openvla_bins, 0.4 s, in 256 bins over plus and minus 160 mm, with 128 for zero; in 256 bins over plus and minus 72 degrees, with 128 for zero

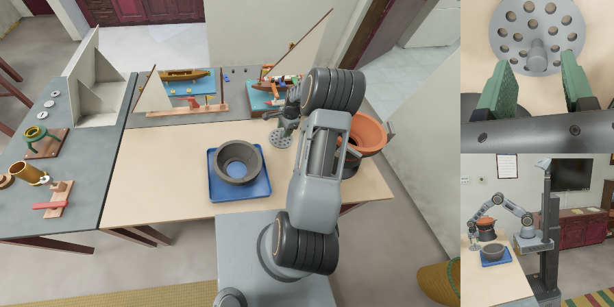R 246 -108 863, 0 54 84, -25 -81 52, 45. Base. Head -5 57. Camera 738, 0 -54 -84

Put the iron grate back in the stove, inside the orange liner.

128 139 144 128 128 128 123 128 128 128 128 128
